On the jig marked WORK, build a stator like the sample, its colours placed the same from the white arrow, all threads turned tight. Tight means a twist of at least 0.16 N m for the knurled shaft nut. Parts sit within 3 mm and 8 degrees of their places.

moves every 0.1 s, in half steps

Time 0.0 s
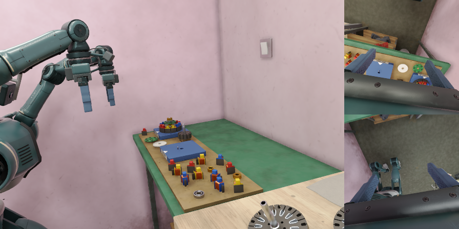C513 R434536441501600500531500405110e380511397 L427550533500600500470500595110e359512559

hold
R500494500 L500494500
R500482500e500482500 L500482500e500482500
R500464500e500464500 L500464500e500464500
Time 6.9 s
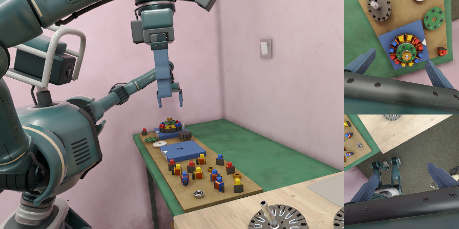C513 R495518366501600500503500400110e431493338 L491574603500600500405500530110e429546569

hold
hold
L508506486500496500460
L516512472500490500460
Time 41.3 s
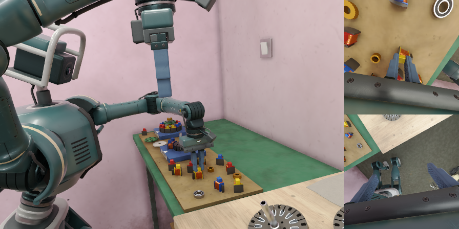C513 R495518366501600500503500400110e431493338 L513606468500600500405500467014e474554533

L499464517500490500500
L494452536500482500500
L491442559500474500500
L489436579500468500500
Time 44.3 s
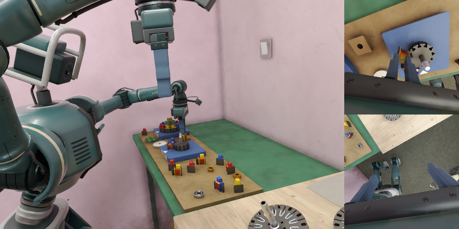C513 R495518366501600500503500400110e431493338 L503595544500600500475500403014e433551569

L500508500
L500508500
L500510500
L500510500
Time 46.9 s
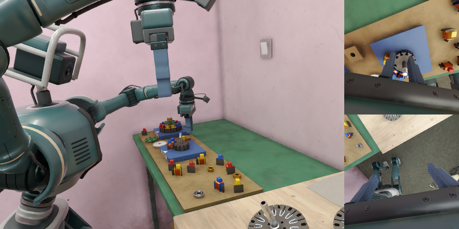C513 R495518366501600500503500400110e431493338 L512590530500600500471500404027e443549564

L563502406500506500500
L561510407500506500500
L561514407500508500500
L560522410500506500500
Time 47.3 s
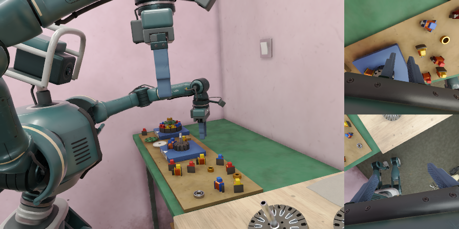C513 R495518366501600500503500400110e431493338 L525592511499600500467500406027e460548551

L560526413499506498500e564498429
L553530421499506498500
L545528435
L532532455500504500500
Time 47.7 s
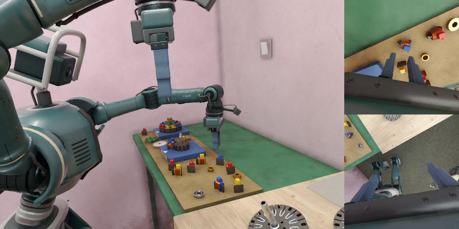C513 R495518366501600500503500400110e431494339 L535599495499600500464500407027e472549537

L518530475
L507518489
hold
hold
L500512500499502498500
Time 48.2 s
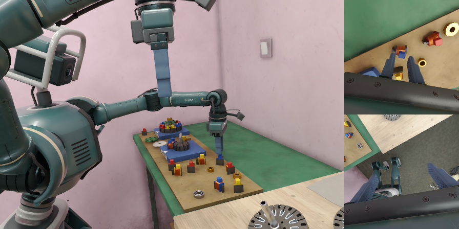C513 R495518366501600500503500400110e431494338 L537602493499600500463500407027e474550533

L500524500
L500528500
L500520500
L500512500
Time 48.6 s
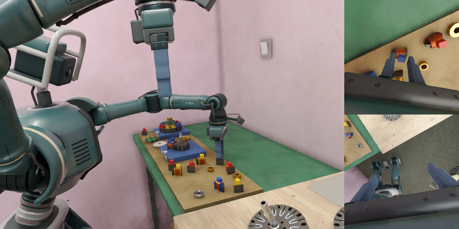C513 R495518366501600500503500400110e431494338 L537607493500600500462500407027e474553534

hold
hold
hold
L500498500500500500473
hold
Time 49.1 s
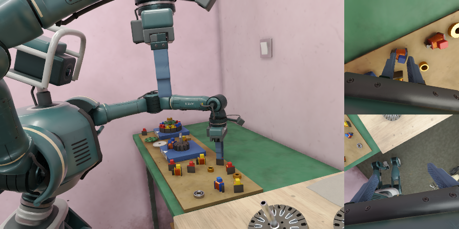C513 R495518366501600500503500400110e431494338 L537607493500600500462500407021e474553534

hold
hold
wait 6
L500496500
L500488500500496500500
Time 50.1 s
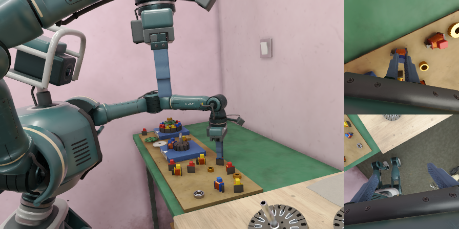C513 R495518366501600500503500400110e431494338 L537607493500600500462500407014e474553534

L496480505500488500500
L490474511500480500500
L483470518500472500500
L477468523500466500500
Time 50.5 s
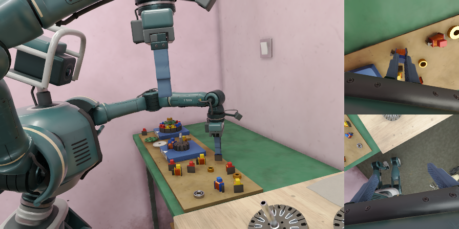C513 R495518366501600500503500400110e431494338 L535602495500600500475500403014e472551536

L473470528500464500500
L469474530500464500500
L468476533500462500500
L468478533500462500500
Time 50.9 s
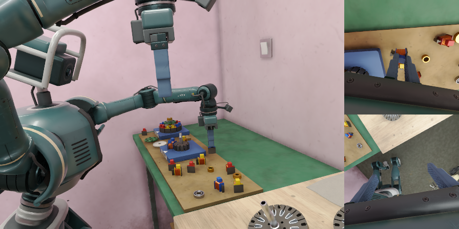C513 R495518366501600500503500400110e431494338 L529596501501600500501500400014e467549544

L468482533501464502500
L468482533501464502500
L467484534500462500500
L467484534500462500500
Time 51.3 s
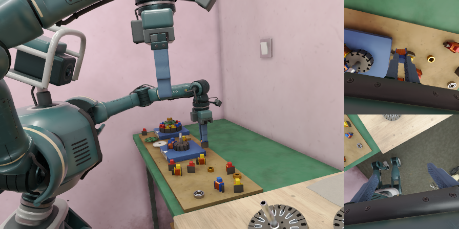C513 R495518366501600500503500400110e431494338 L523593507500600500525500403014e461547551

L465488535500464500500
L465490535500464500500
L465494535500464500500
L468496536499462503500
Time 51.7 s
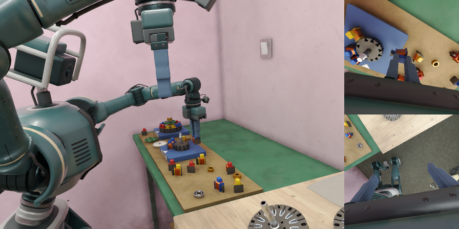C513 R495518366501600500503500400110e431494338 L515590516501600500553500415014e453547557

L470502532499466503500
L475510524500472500500
L484514516500480500500
L492516510500486500500
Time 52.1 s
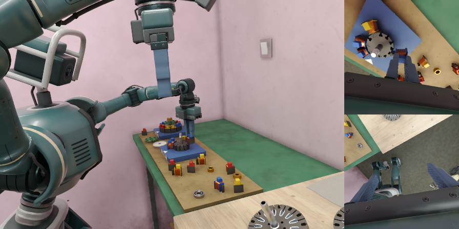C513 R495518366501600500503500400110e431494338 L510592521500600500569500428014e447549561

L499512503
L500506500
hold
hold
L500502500
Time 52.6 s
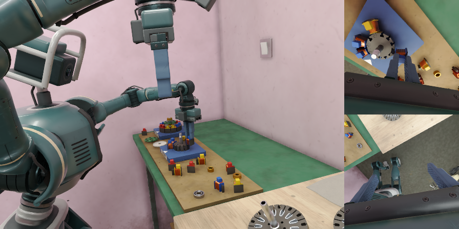C513 R495518366501600500503500400110e431494338 L510594522500600500571500430014e447549562

L500504500
L497508499500498500500
L498508501
L500510500
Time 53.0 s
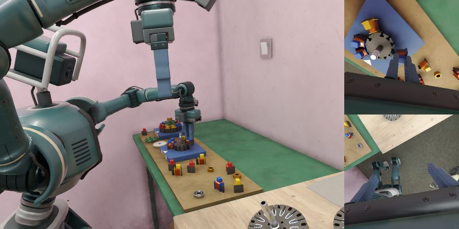C513 R495518366501600500503500400110e431494338 L509595522500600500572500430014e446550562

L500510500
L500510500
L500510500
L500510500
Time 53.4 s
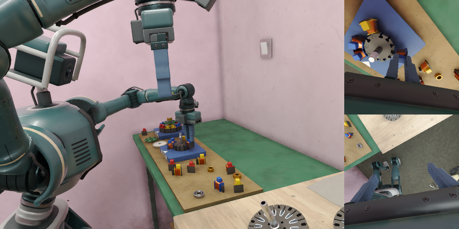C513 R495518366501600500503500400110e431494338 L509597522500600500572500431014e446550562

L500510500
L500510500
L500510500
L500510500
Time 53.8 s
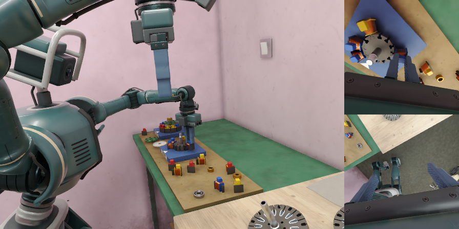C513 R495518366501600500503500400110e431494338 L509599522500600500572500431014e446551562

L500510500
L500508500
L500504500
hold
hold
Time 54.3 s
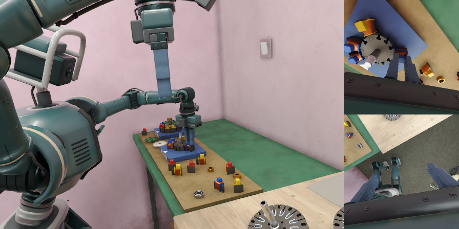C513 R495518366501600500503500400110e431494338 L509601522500600500572500431014e446552562

L500502500500500500513
hold
hold
hold
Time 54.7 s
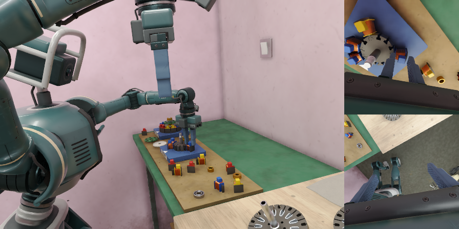C513 R495518366501600500503500400110e431494338 L509601522500600500572500431027e446552562

hold
hold
L500492500e500492500
L500478500500502500500e502488499
Re501502502 L505462490500506500500e509482492
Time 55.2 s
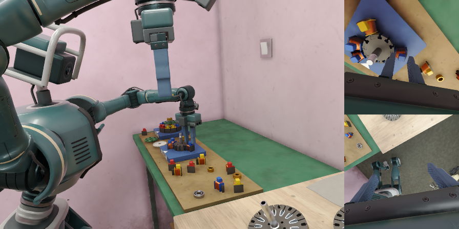C513 R495518366501600500503500400110e431493338 L509598521500600500571500430027e446551562

L511446472500514500500
L522442447501520502500
L532452418500526500500
L538474400500528500500
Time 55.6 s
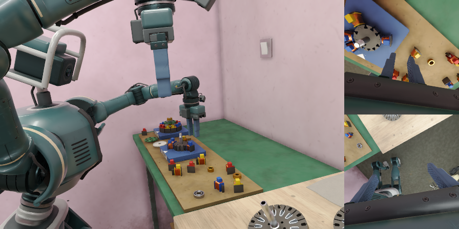C513 R495518366501600500503500400110e431494339 L515588508500600500559500420027e455546556

L542488395500526500500
L544498394500526500500
L543506393500528500500
L543512393500528500500
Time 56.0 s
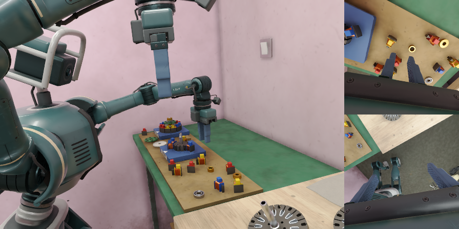C513 R495518366501600500503500400110e431494339 L523588486499600501542501409027e469544540

L543516393499528498500
L542518395499526498500
L541522394499526498500
L542526395499528498500
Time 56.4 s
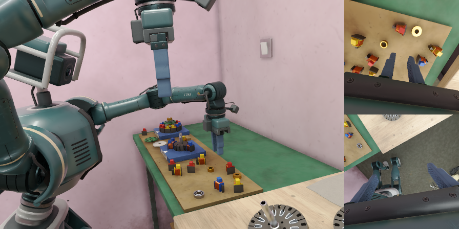C513 R495518366501600500503500400110e431494339 L531591466500600500527500404027e479545520

L541528398500528500500
L538530405500526500500
L533532415499522498500
L527530437501518497500
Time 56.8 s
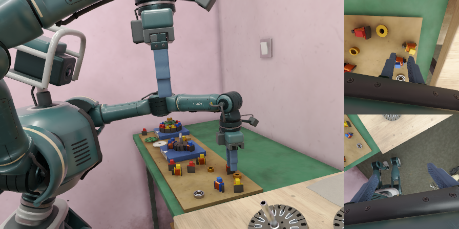C513 R495518366501600500503500400110e431494339 L538597446499600500508500400027e484548497

L521528457501514497500
L511520475499508498500
L504510491
hold
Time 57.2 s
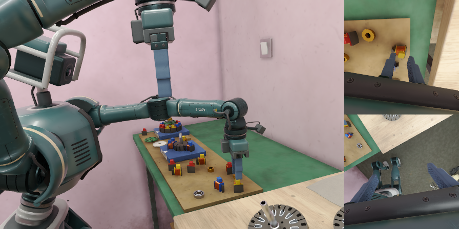C513 R495518366501600500503500400110e431494339 L541602440500600500501500400027e483550488

hold
hold
L500512500
L500524500
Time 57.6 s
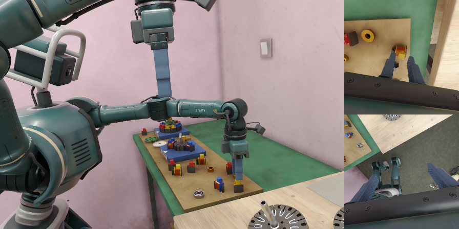C513 R495518366501600500503500400110e431494339 L541603440500600500501500400027e483551488

L500528500
L500522500
L500514500
hold
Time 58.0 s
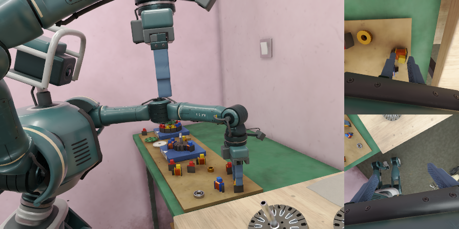C513 R495518366501600500503500400110e431494338 L541607440500600500501500400027e483553488

hold
hold
L500498500500500500473
hold
hold
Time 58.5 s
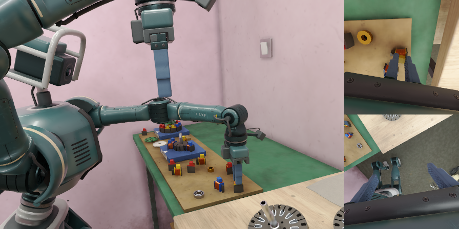C513 R495518366501600500503500400110e431494338 L541607440500600500501500400014e483553488

hold
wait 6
L500494500
L499482503500502500500
L492468514
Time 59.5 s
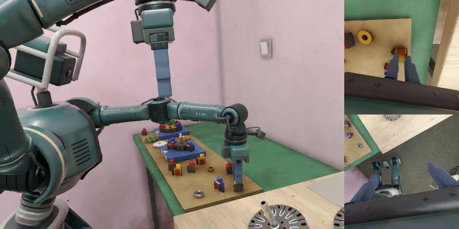C513 R495518366501600500503500400110e431494339 L541606440500600500501500400014e483552488

L480456533500504500500
L469454554500506500500
L459458571500508500500
L452466583499508503500
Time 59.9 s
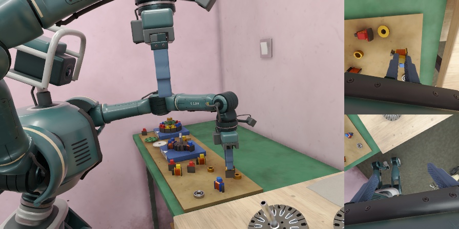C513 R495518366501600500503500400110e431494338 L535597450501600500497500400014e483548504

L449472586499508503500
L449478589501508502500e469488603
L446484589501508502500e463488597
L446488589501508502500
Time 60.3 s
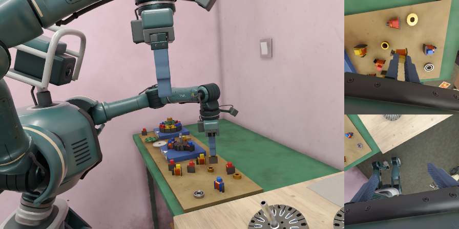C513 R495518366501600500503500400110e431494338 L525592469501600500491500400014e477545526

L449490589501508502500
L449492589498510501500
L449494589498510501500
L447496590501508502500
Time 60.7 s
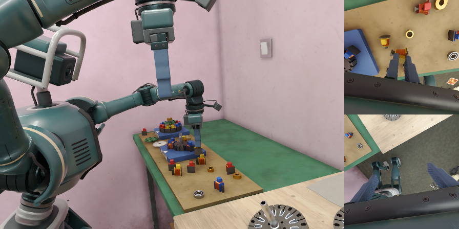C513 R495518366501600500503500400110e431494338 L514590487501600499484500401014e466546545

L447498590501508502500
L449500589501508502500
L449502589501508502500
L452506583500508500500
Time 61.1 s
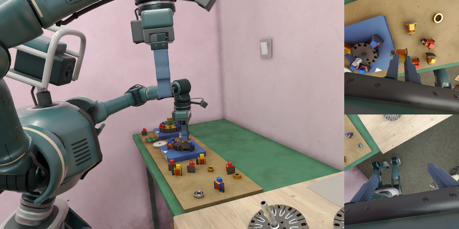C513 R495518366501600500503500400110e431494338 L503590506500600500479500402014e451548559

L460510569500506500500
L471514548501504502500
L484516528
L494514513500502500500
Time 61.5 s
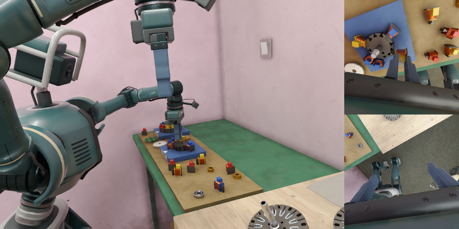C513 R495518366501600500503500400110e431494338 L497593517500600500476500403014e440550565

hold
hold
hold
L500502500
L500504500
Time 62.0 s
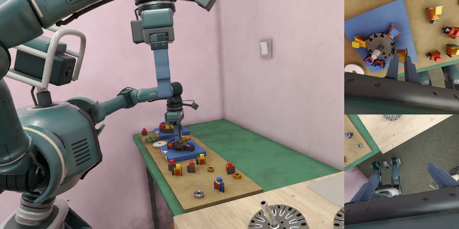C513 R495518366501600500503500400110e431494338 L497594518500600500475500403014e440551566

L500506500
L500508500
L500510500
L500510500
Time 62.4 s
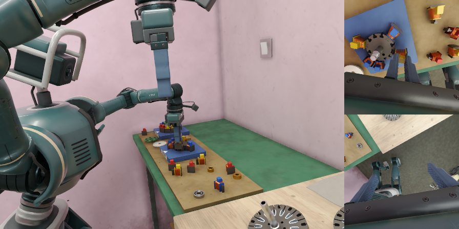C513 R495518366501600500503500400110e431494338 L497596518500600500475500403014e439551566

L502510499
L502510499
L500510500
L500510500
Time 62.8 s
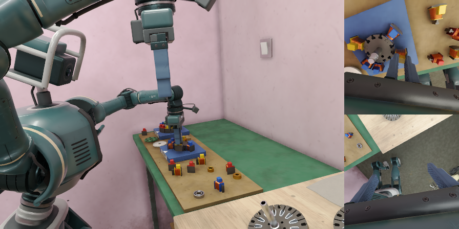C513 R495518366501600500503500400110e431494338 L497598518500600500475500403014e439552566

L500510500
L500510500
L500510500
L500510500
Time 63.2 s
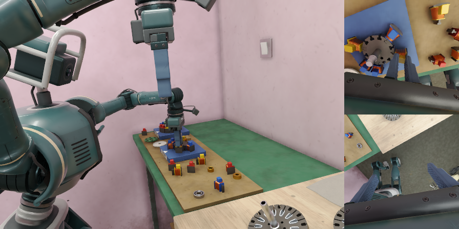C513 R495518366501600500503500400110e431494338 L497600518500600500475500403014e439553566

L500508500
hold
hold
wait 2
L500502500500500500513
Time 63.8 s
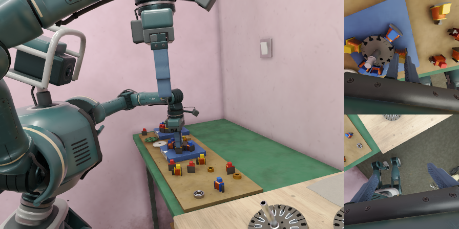C513 R495518366501600500503500400110e431494338 L497601518500600500475500403014e439553566

hold
hold
hold
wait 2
L500494500
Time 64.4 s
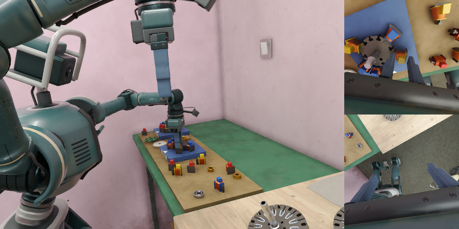C513 R495518366501600500503500400110e431494338 L497601518500600500475500403027e439553566

L500484500e498490501
L498468497e502486499
L497454490500498500500e505484497
L492462472500494500500e517486490
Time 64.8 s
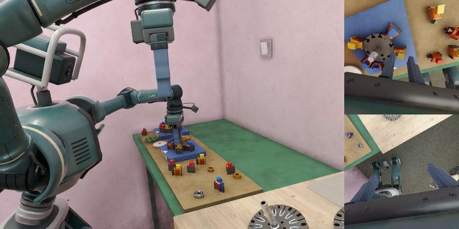C513 R495518366501600500503500400110e431493338 L496595517500600500475500403027e440551566

L485488444500490500500e525492487
L477512423500488500500e534496482
L476524417500486500500
L479526422500486500500
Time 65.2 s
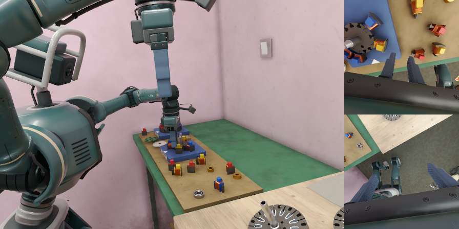C513 R495518366501600500503500400110e431494338 L492596503501600500484501401027e446550562

L481524434500488500500
L485524448498490501500
L489522462498494501500
L494516478500496500500
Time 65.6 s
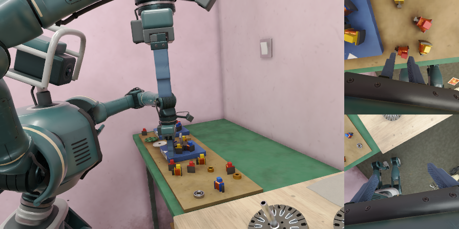C513 R495518366501600500503500400110e431493338 L489601492500600500491500400027e453551558

hold
hold
hold
L500512500
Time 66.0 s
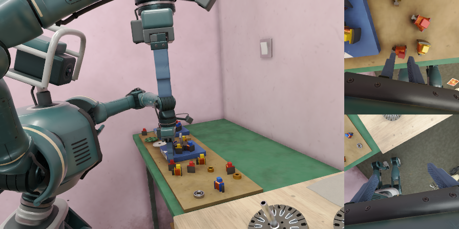C513 R495518366501600500503500400110e431493338 L488602491500600500492500400027e454551557

L501524502498498501500
L499528503
L498522501
L500512500
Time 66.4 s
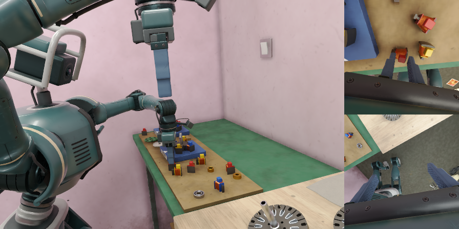C513 R495518366501600500503500400110e431493338 L488606491500600500493500400027e453553557

hold
L500500500
hold
L500500500500500500473
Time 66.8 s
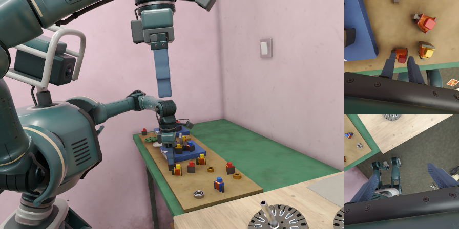C513 R495518366501600500503500400110e431493338 L488607491500600500493500400027e453554557

hold
hold
hold
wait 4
L500498500
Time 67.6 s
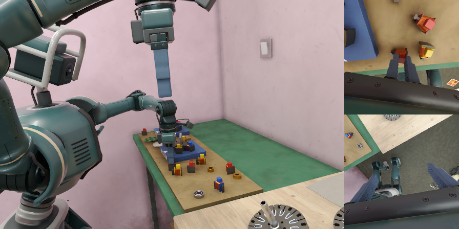C513 R495518366501600500503500400110e431493338 L488607491500600500493500400014e453554557

L499490503500504500500
L500480507500508500500
L501470518500516500500
L502464531500522500500
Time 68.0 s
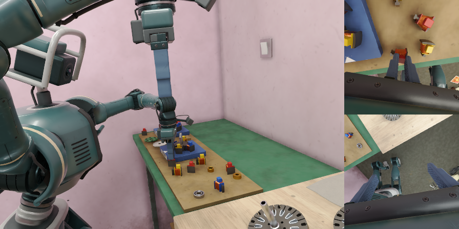C513 R495518366501600500503500400110e431493338 L489602493500600500484500401014e452552558

L502458543500530500500
L503454552502534499500
L502454555500536500500
L503456556500536500500
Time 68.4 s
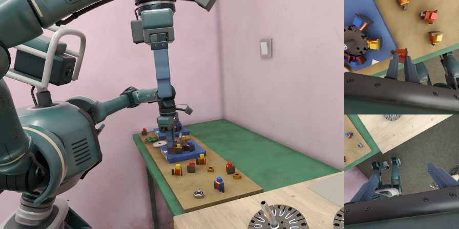C513 R495518366501600500503500400110e431493338 L489593504500600500461500408014e445550563

L504460558501536502500
L504462558503536501500e469486514
L504466561500536500500
L504478561500536500500
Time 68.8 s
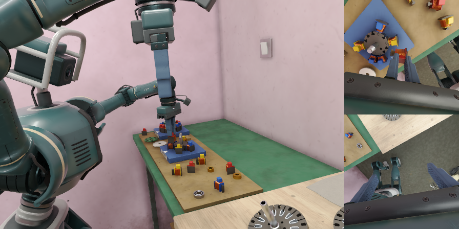C513 R495518366501600500503500400110e431494339 L490586517500600500439500421014e438548566

L502506546500528500500
L502534522502516499500
L500540507
L500530500500502500500
